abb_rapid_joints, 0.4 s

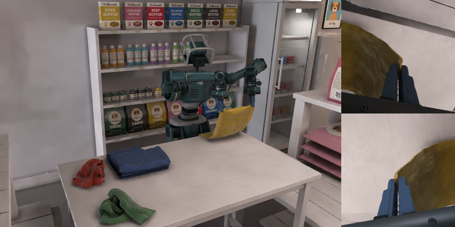R joints 120 27 -101 93 -72 87 -26, 483 -91 1144, 17 1 -99, -99 0 -17, 4. L joints 128 34 -112 96 -68 83 -33, 487 150 1145, 17 0 -98, 98 1 17, 4. Torso joints 414. Base. Camera 1912 -1158 1723, -84 43 -33, 45 89 1
T_ROB_R: MoveAbsJ [120.3,26.9,-101.4,92.7,-71.6,87.2,-26.5], vmax, fine, tool0;
T_ROB_R: g_MoveTo 4.3;
T_ROB_L: MoveAbsJ [128.2,33.6,-112.4,95.6,-67.5,82.6,-33.5], vmax, fine, tool0;
T_ROB_L: g_MoveTo 4.3;
Set_torso [414.4];
Set_base [0.0,0.0,0.0];

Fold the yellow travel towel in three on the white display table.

T_ROB_R: MoveAbsJ [113.7,23.5,-103.7,83.6,-76.0,83.3,-32.2], vmax, fine, tool0;
T_ROB_R: g_MoveTo 0.0;
T_ROB_L: MoveAbsJ [120.6,29.6,-114.1,86.9,-71.9,78.4,-38.3], vmax, fine, tool0;
T_ROB_L: g_MoveTo 0.0;
Set_base [0.0,-0.1,0.0];
